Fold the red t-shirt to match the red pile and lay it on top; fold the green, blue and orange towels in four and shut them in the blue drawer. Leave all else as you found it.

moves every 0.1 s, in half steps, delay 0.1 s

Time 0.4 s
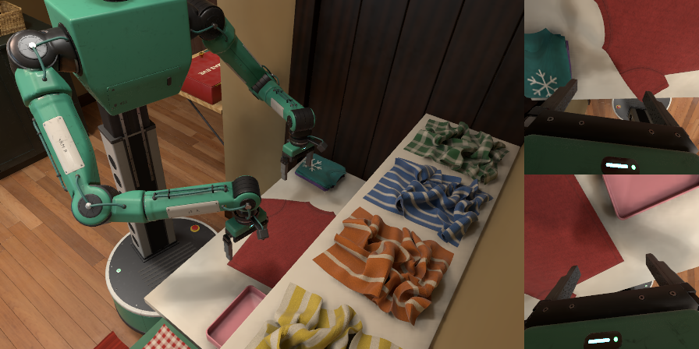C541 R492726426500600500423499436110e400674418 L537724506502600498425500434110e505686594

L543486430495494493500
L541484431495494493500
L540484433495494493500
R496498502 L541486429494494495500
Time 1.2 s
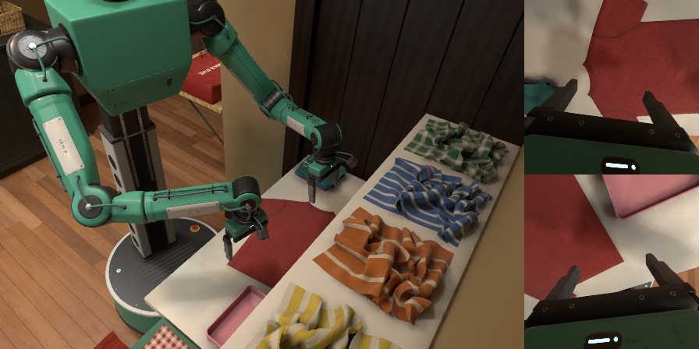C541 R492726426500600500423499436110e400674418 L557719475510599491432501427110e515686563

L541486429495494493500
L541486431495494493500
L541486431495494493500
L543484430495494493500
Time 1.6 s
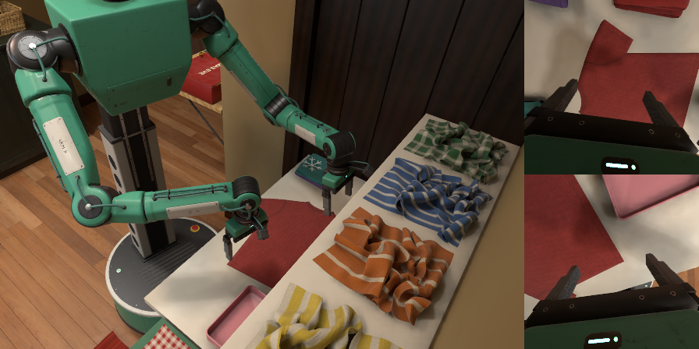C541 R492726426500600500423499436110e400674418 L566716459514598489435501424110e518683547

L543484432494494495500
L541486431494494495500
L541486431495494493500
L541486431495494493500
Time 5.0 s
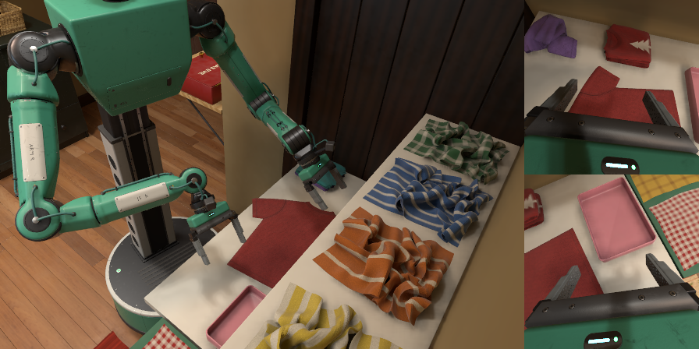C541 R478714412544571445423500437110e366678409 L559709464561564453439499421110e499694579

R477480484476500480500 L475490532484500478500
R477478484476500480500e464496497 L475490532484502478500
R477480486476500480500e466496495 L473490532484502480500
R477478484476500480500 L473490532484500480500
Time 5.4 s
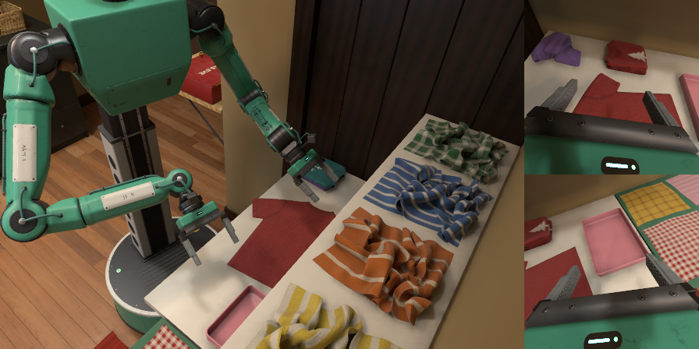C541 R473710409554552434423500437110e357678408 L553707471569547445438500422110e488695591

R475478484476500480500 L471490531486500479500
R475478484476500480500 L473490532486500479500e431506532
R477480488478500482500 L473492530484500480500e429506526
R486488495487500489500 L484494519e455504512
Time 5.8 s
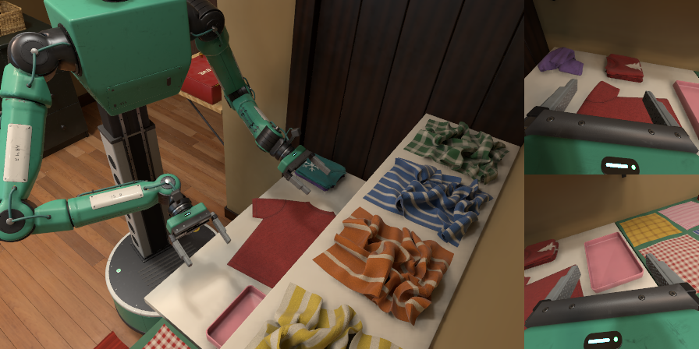C541 R468706405560531426423500436110e350678409 L548705478575530441438500422110e473696599

R494496497 L495498508498500496500e484504501
Le498502498
R500498500
hold
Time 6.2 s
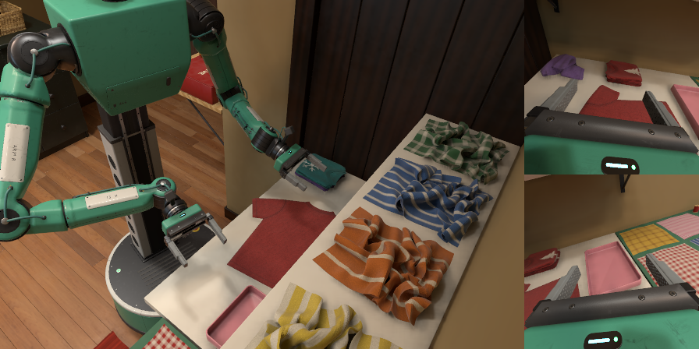C541 R467705404561526426423500436110e349678409 L547705480576526440438500422110e471697599

hold
R496496504 L496496502
L496496502
L496498502
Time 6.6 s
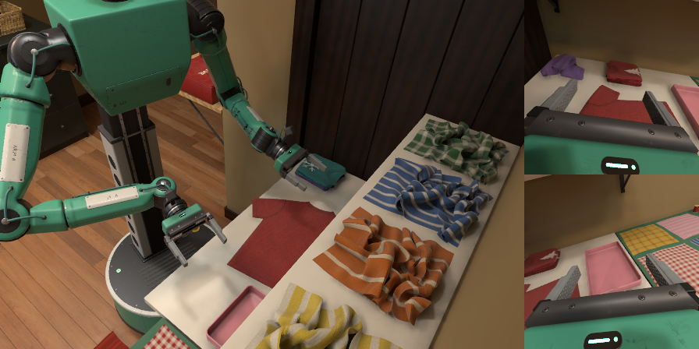C541 R467704405561526426423500436110e349678409 L546705480576526440438500422110e471697600

hold
hold
R503502508499490510460 L488502503508508501460
R510504517498480520460 L477506506518516504460
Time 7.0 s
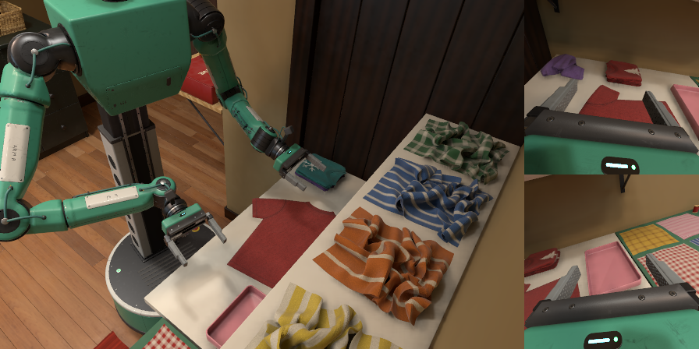C541 R467705405563528427425497434095e349677408 L545705480574528439436502423097e473696601

R512506519498476522460 L477506510520518504460
R512508519498474522476 L477508510520518504474
R512508519498474522500e507468472 L473508508522518504500
R512508519498476524500 L473508508522518504500
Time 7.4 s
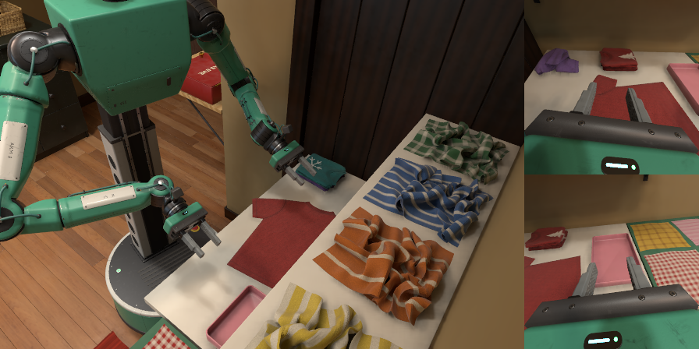C541 R470707409570538439440485421050e349672403 L540707482565540435426512434050e486687609

R510508519498476524500 L475508508522520504500
R510508519500476522500 L475508510522520506500
R510506519500474522500 L475506510522518506500
R510508519498474524500 L473506510522518504500
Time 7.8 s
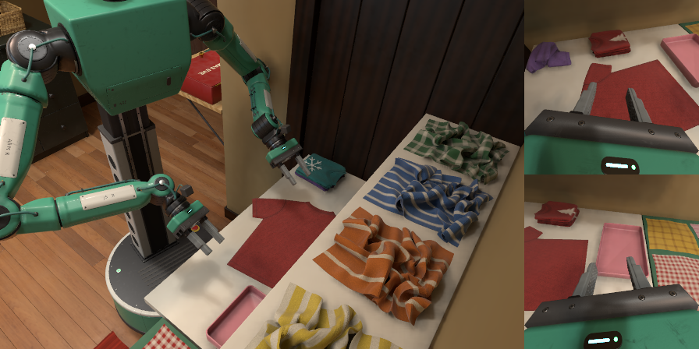C541 R473709413572550452460475412050e352665398 L535709483556550434419517445050e496680613

R496494496501510492500 L500500502500500500500
hold
hold
hold
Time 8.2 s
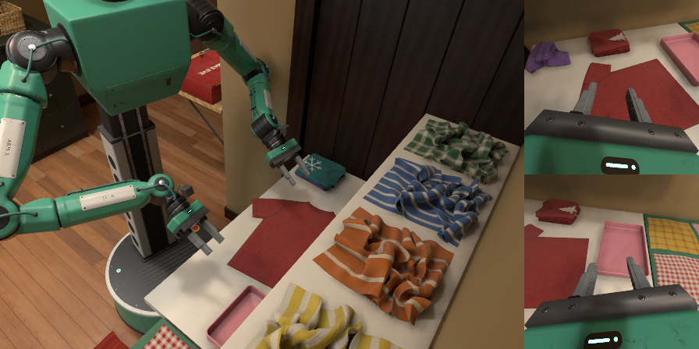C541 R473708412572548450455477414050e351667399 L535709483556550434419517445050e496680612

hold
R489500509506512501500e508506505
R480500516514524501500e513516511
R478500520518526502500
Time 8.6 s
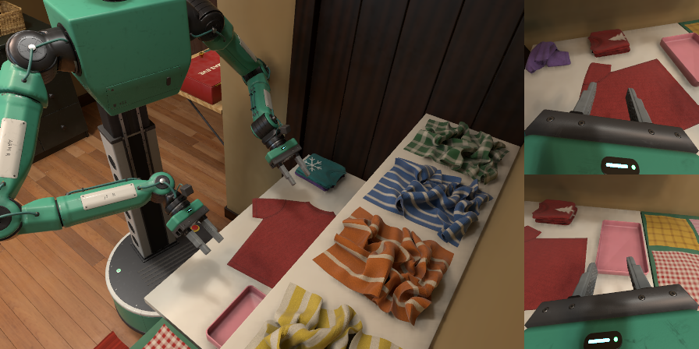C541 R471709414567551446448481417050e353669401 L535709483556550434419517445050e496680612

R476500520518528502500
R476500520518528504500
R478500522518528504500
R476500522518528502500
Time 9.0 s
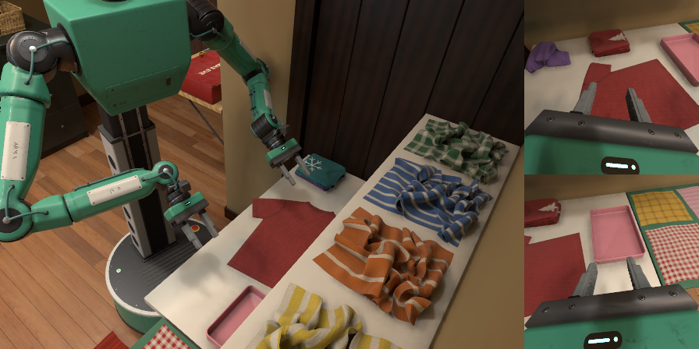C541 R466709418554560441431491428050e355675406 L535709483556550434419517445050e496680612

R476500520516526501500
R476500520516526503500e516520520
R478500522518528504500e518520520
R476500522518528502500e516522524
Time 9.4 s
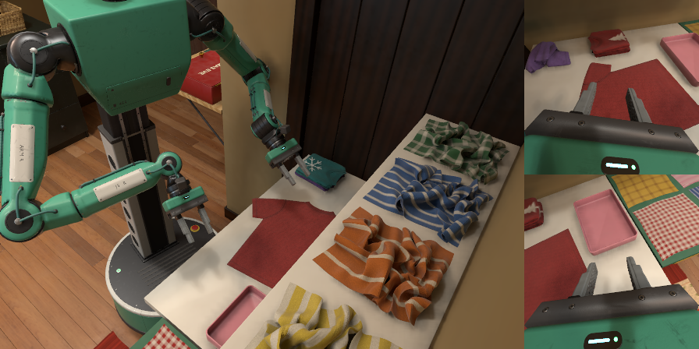C541 R461709422540569440418498443050e358680410 L535709483556550434419517445050e496680612

R476500524518528502500e514522525
R476500522518528504500
R478500522518526504500
R476502522516526501500
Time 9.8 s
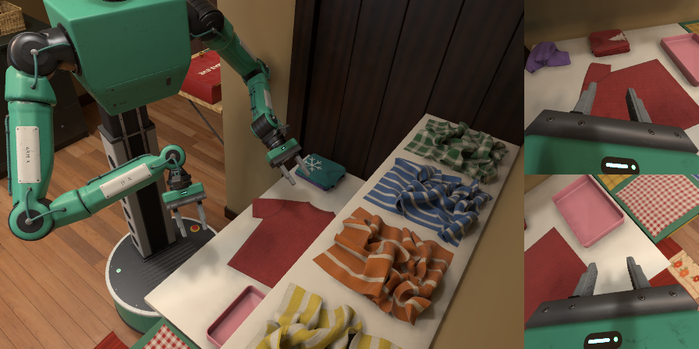C541 R456710427527578443408503461050e360685416 L535709483556550434419517445050e496680612

R476500524516528501500
R476500524518528504500
R478500524518526504500
R480500522516526501500e510514519
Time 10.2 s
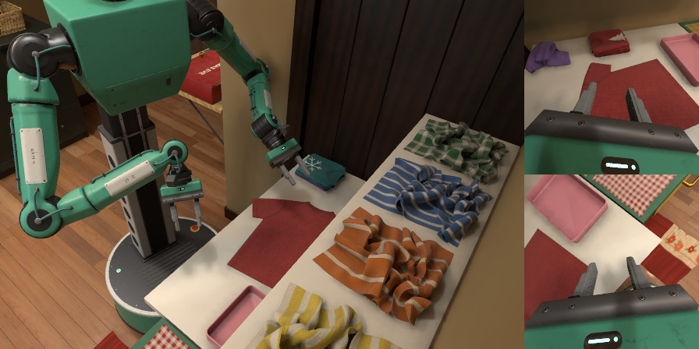C541 R450710432513586451401506485050e362690423 L535709483556550434419517445050e496680612

R486498525514522501500e526466454
R482500522516524501500e532432415
R476500518518528504500e527436428
R474500522518528504500e518456454
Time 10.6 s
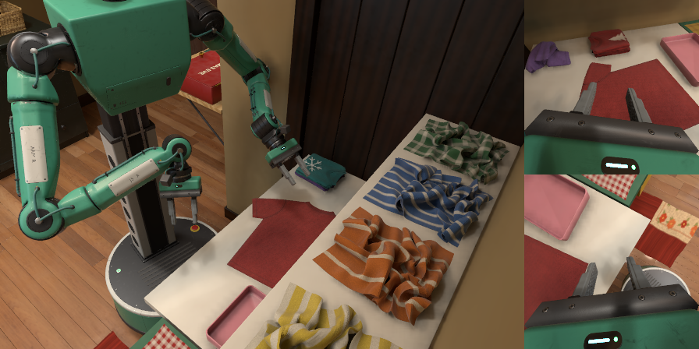C541 R446710436504591459400505502050e368680412 L535709483556550434419517445050e496680612

R475498526518526504500e513470471
R477498526518526504500e505482484
R479500526518526502500e499490490
R484500519514520501500e497494494
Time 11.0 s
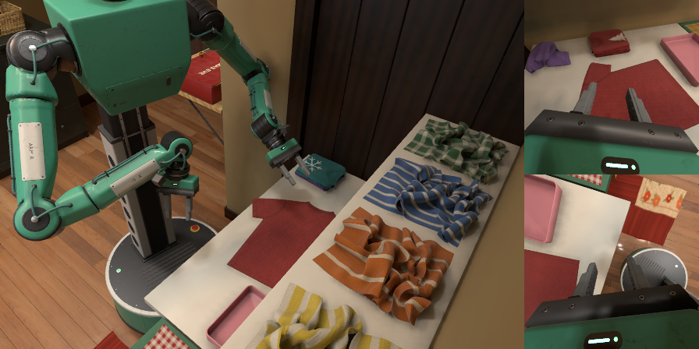C541 R442710442495596472403502523050e369676407 L535709483556550434419517445050e496680612

R491498507e498498498
R498498504502502500500e500498500
hold
hold
B503496504
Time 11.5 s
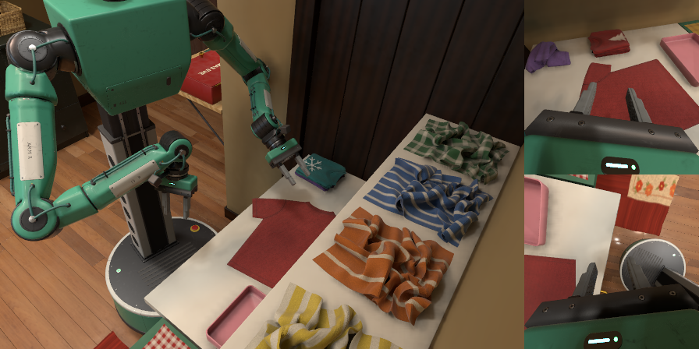C541 R441710443494597475404501527050e369675407 L535709483556550434419517445050e496680612

B510487512
B518475523
B526465532
B532458539
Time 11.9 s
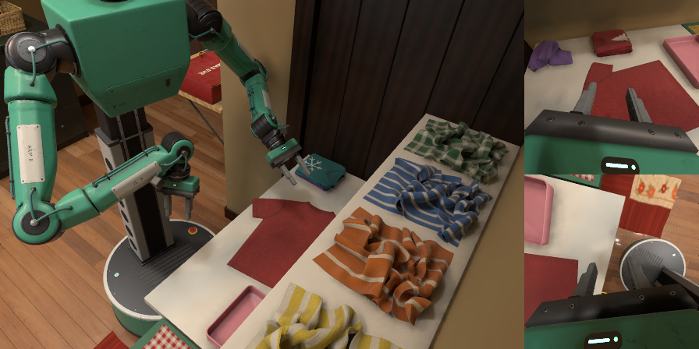C541 R444710437495596474402501522050e373675393 L536709482559550436421517440050e488680606

B534456541
B532457539
B527464534
B520473526
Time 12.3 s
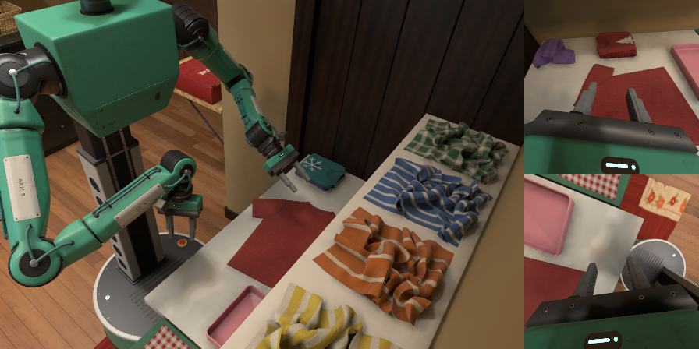C541 R450711418498597474401501510050e386675370 L536709474566550444429518432050e474680595

R497496508 B512484515
hold
hold
hold
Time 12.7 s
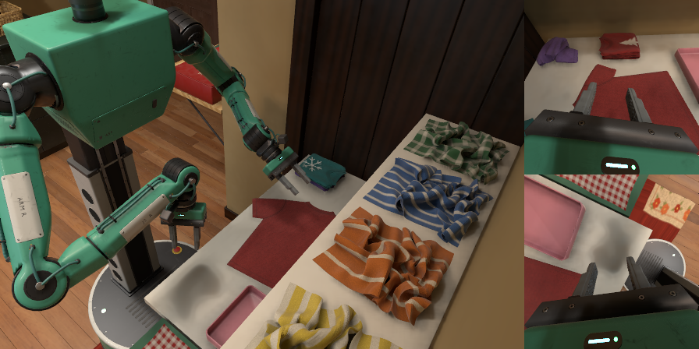C541 R452710414499597474400501506050e389676365 L536709474568550447432517429050e471680592

hold
hold
hold
hold
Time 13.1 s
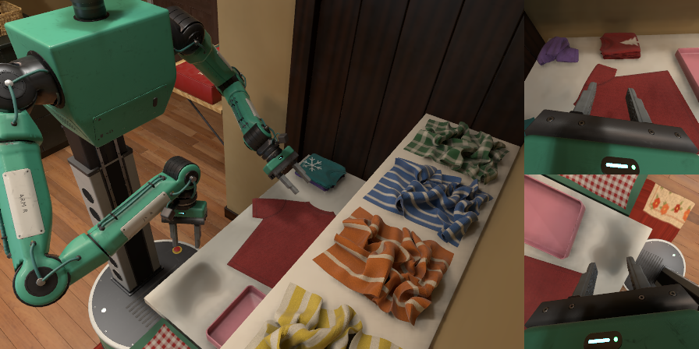C541 R452710414499597474400501506050e389675365 L536709474568550447432517429050e471680592

hold
hold
Le479518490
Le452534479
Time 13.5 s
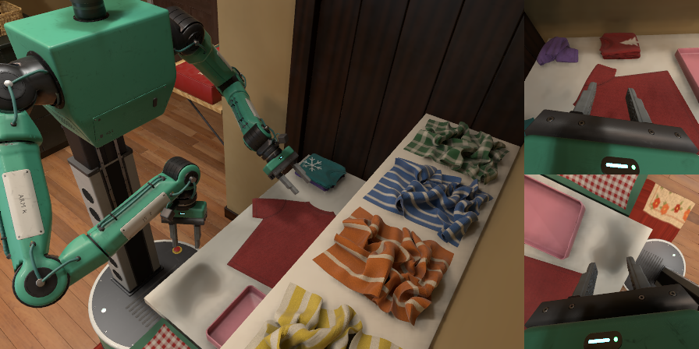C541 R452710415499597474400501506050e389676365 L536709474568550447432517429050e469681591

Le438540472
L496498500e437538468
L496500500e437538464
L496500500500500500500e439536460
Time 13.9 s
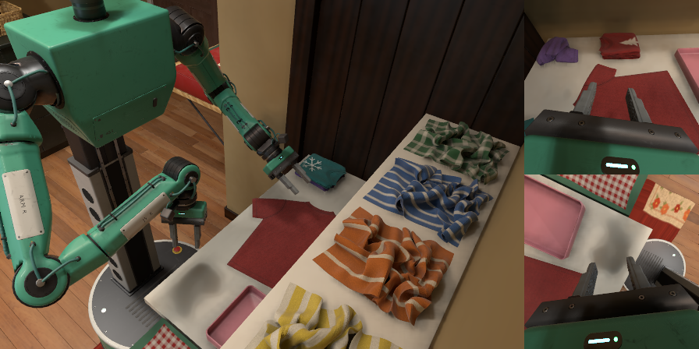C541 R452710415499597474400501506050e389675365 L536709474568550447432517429050e455689585

Le445532461
hold
hold
hold
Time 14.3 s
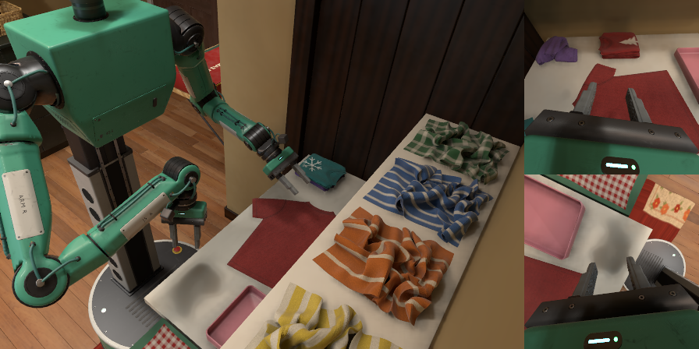C541 R452710414499597474400501506050e389675365 L536709474568550447432517429050e448693580

R500500502 L498500502502502500500
R507508507502504498500e512492497 L487508507510510503500
R517518512504508498500e520488496 L477518512518518506500
R521520514506510499500e520496504 L474524516520522506500
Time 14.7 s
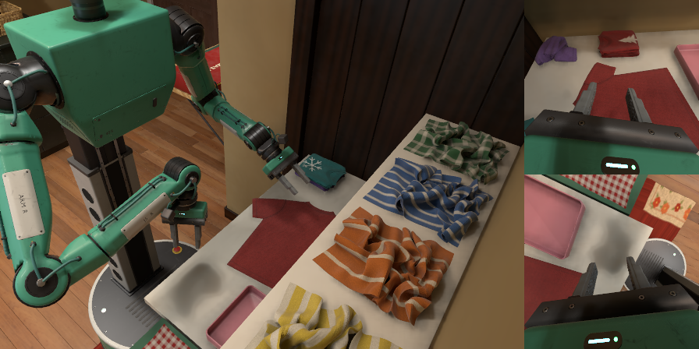C541 R453712415499597475400501508050e391674364 L534711475565554446428520434050e453690585

R521520516506510499500e513506513 L474524516520522506500
R521520516504508498500 L474522516522522506500
R519520516504508498500 L472522516522522506500
R519522514506510499500 L474522516521522508500
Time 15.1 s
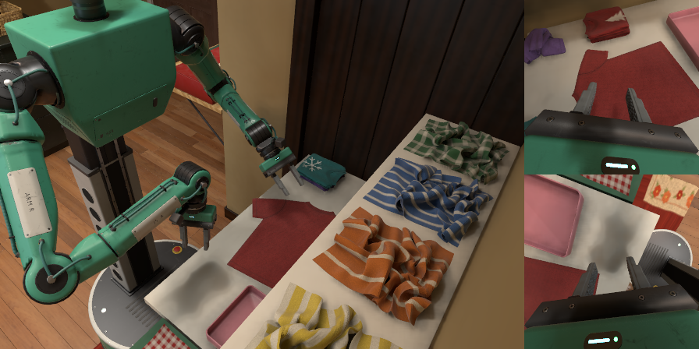C541 R459717419498598478401501515050e394676368 L529716478553565445417526450050e464680594

R521522514506510497500 L472522516521522508500
R521520514504508496500 L474522516522522506500
R519520516504508498500 L472520517522524506500
R519520514506510499500 L472520517522522506500
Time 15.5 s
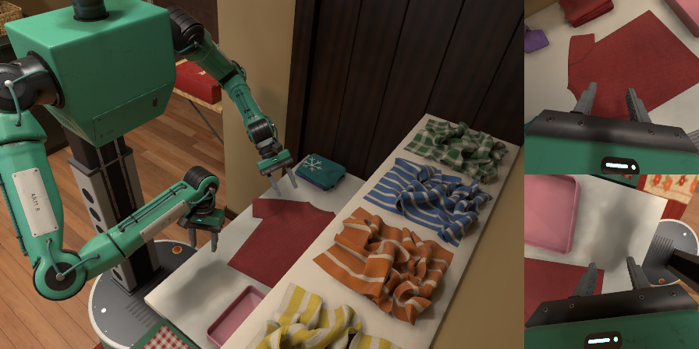C541 R464722422498598483403502523050e396679372 L524722482540576449409528470050e475672599

R521520514506510497500 L472522517521522508500
R521520516506508497500 L472522517521522508500
R519520514504508498500 L474520518522522506500
R519520514504510498500e513506515 L474520520522522506500
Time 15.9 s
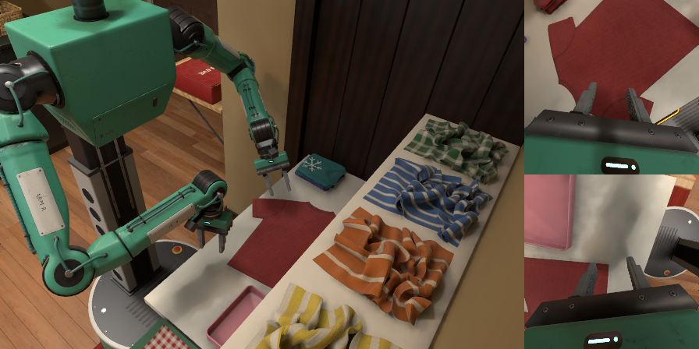C541 R469727425498599487404502530050e397682376 L518727486528586457404527490050e483666599

R521520514506510499500 L472522519521524508500
R521522514506510497500 L474522518521524508500
R521520514504510496500e503518528 L474520518522522506500
R521520516504508498500e505518531 L472520519522522506500
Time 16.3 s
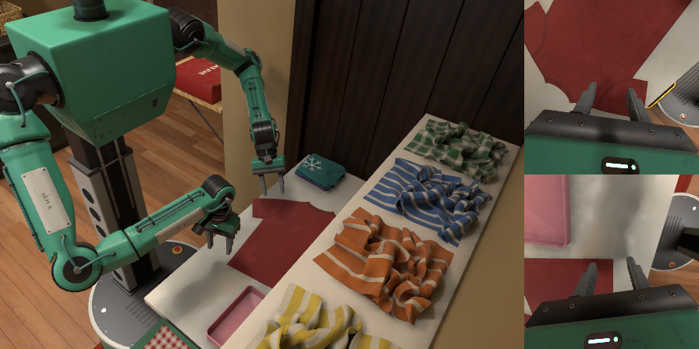C541 R474732428498600491407502537050e399684381 L513732490517593467403522512050e489663598

R519520516506508499500 L472520519522522506500
R519520514506510497500 L474520520522522506500
R521522514504510496500 L474520520521522508500
R521520514504508498500 L474518520521522508500
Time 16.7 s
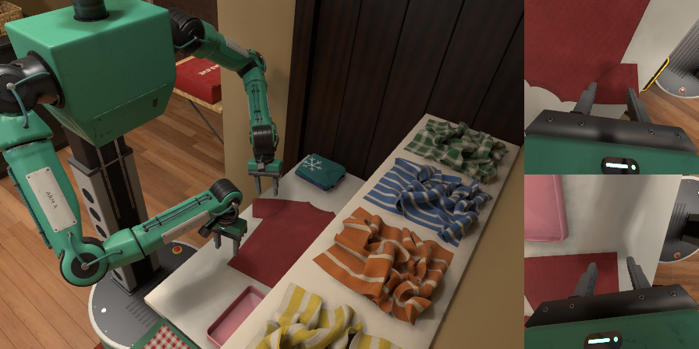C541 R479737432499600495410501544050e401687386 L508737494508598481406514531050e492664595

R521520514504508498500 L476518520522522506500
R519520514504510498500 L476518520522522506500
R519518514506510497500 L476518518520520506500
R511510509 L483510510512512503500
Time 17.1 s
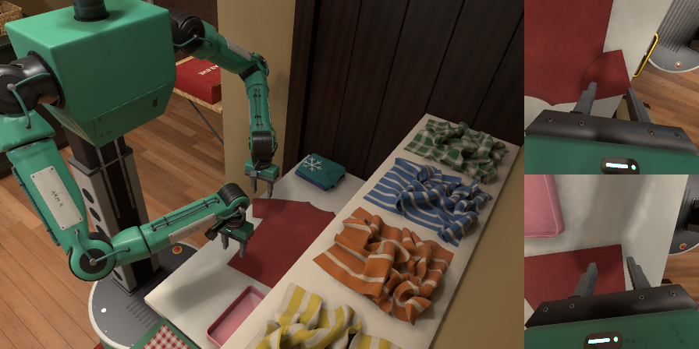C541 R484742435499600499413500550050e403688391 L503742499501600496412503548050e494666591

hold
hold
hold
hold
hold
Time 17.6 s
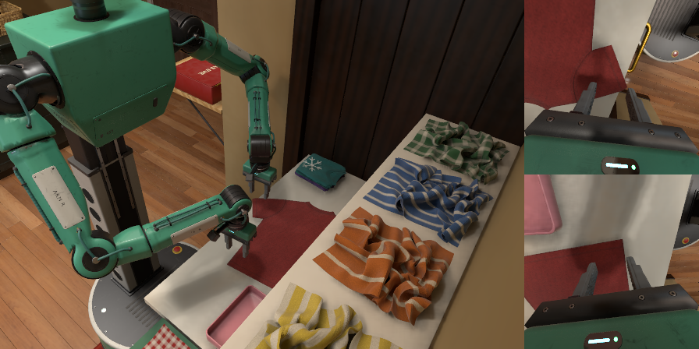C541 R485743436500600500414500551050e403689391 L501743500500600499414501551050e494666590

R498500498 L500500498
hold
R498498498
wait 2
R498516502500500500486 L499516494502500500492
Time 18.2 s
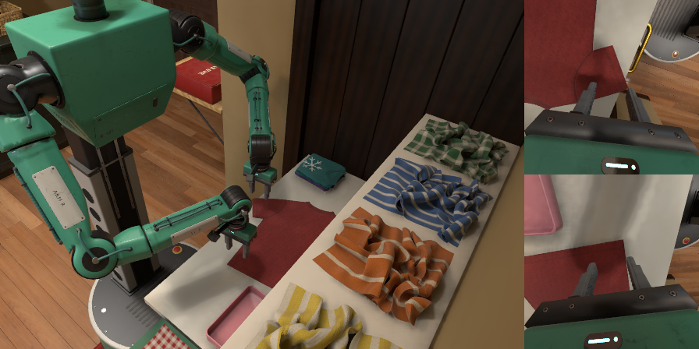C541 R485743435500600500414500551050e403689391 L502743500500600499414501551050e494667590

R498534502 L499534488
R498542502e501504508 L499540484
R498538502e501502506 L499538486
R498530502e501504508 L497530490
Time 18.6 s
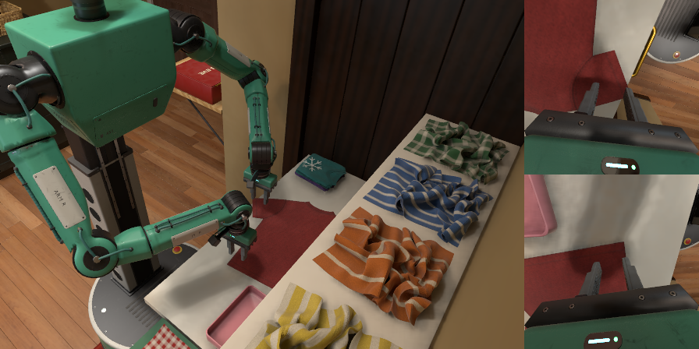C541 R485750436500600500414500551036e403690393 L502750497500600500414500551042e493672586

R496524500e501504506 L496524498
R498522500 L498520500
R498520500 L498518500
L498510500
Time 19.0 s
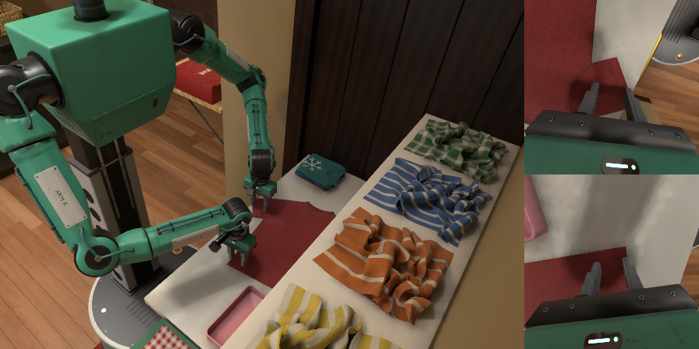C541 R485756436500600500414500551036e403690395 L502756496500600500414500551042e491674584

R496502500
hold
R498498500
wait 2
R498500500 L498502500
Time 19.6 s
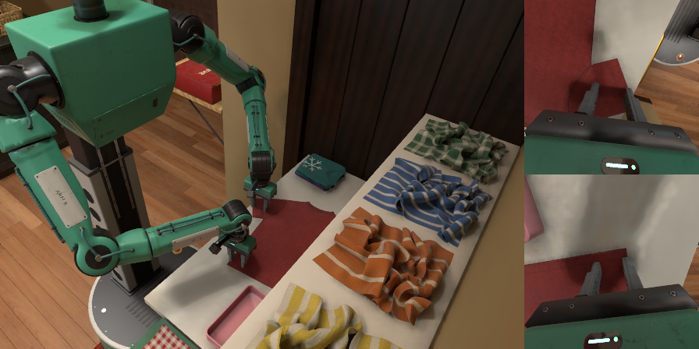C541 R485757436500600500414500551036e403691395 L502757496500600500414500551042e491675584

R498502500
L498502500
hold
hold
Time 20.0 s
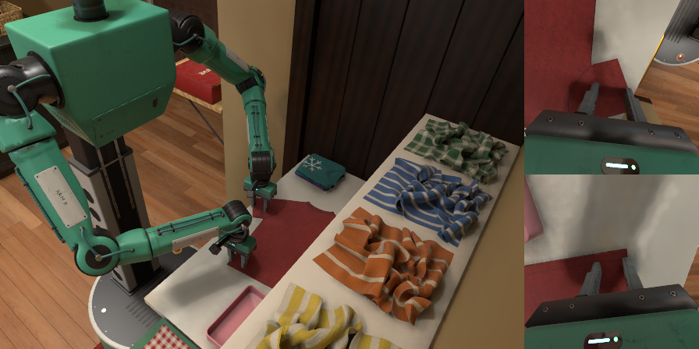C541 R485758436500600500414500551036e403691395 L502757496500600500414500551042e491675584

R498500500 L498504502
R498502500 L498506502
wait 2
R498502500
R498504500
hold
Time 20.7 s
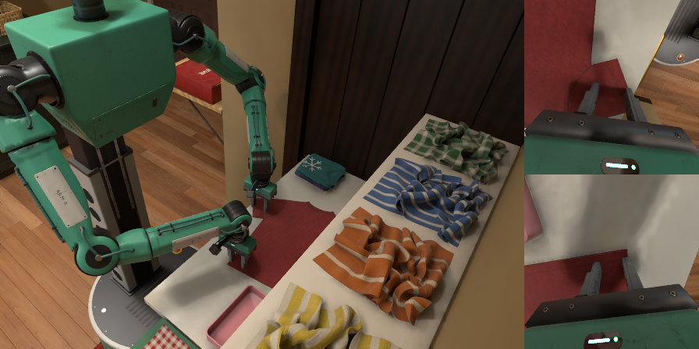C541 R485758436501600500414501551036e403691395 L502757496500600500414500551042e491675584

hold
L498506500500500500496
R498504500500500500496 L500506500500500500490
L500506498500500500495
R500504498500500500494 L500506498500500500497
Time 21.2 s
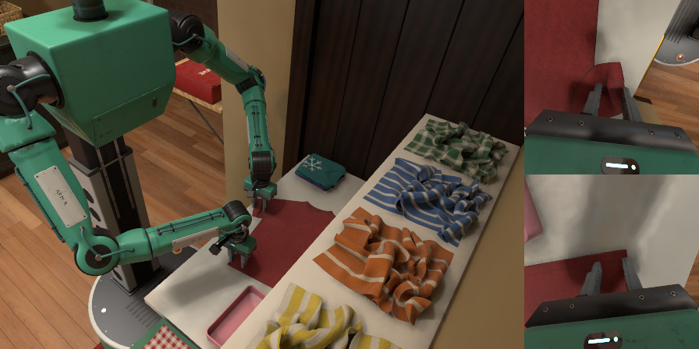C541 R485758436501600500414501551032e403691395 L502757496500600500414500551033e491675584

L502506498
R500504498500500502497 L502506498500500498497
hold
R500504498500500500497 L502506498500500500496
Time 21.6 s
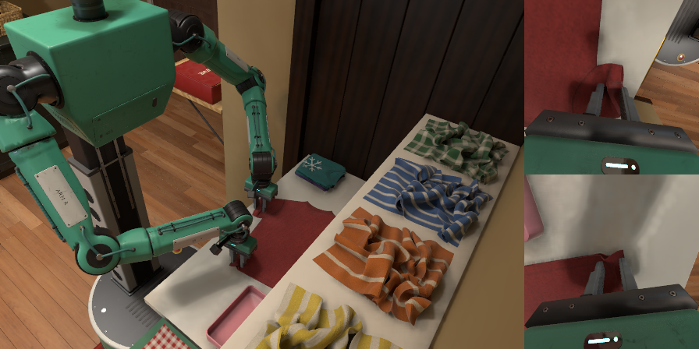C541 R486758436500600499414500551025e403691395 L503757496500600500414500551026e491675584

R500504496
R500504496502500500496 L502506498500500500496
hold
R500504498500500500497 L502506498500500498497
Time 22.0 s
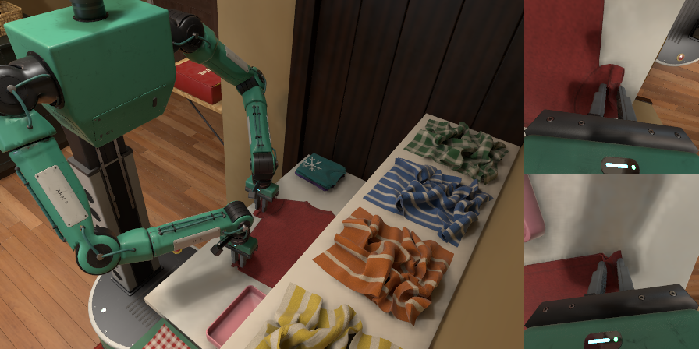C541 R486758435500600500414500551018e403690395 L503757495500600500414500551019e492675583

R500504496
R500504496500500500496 L502506498500500500495
hold
R500504498500500500494 L502506498500500500495
